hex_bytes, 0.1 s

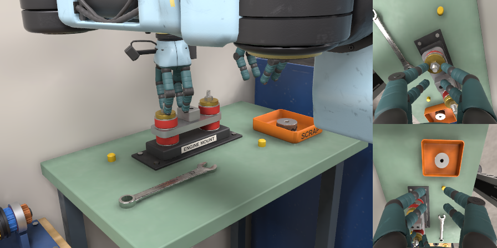R 156 197 831, 0 100 0, 65 0 -76, 33, tips 18 -25 130, 19 24 131, -19 25 131, -19 -25 131. L -34 235 756, 0 100 0, -27 0 96, 21, tips 19 19 131, 19 -19 131, -19 -18 131, -19 19 131. Base. Camera 346, -1 35 94, 100 4 0

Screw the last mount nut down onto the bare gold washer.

800800800800800800B3F80080080080080080080080080080080080080383180281580E55CCFC800800800800800800800800800800800800800800800
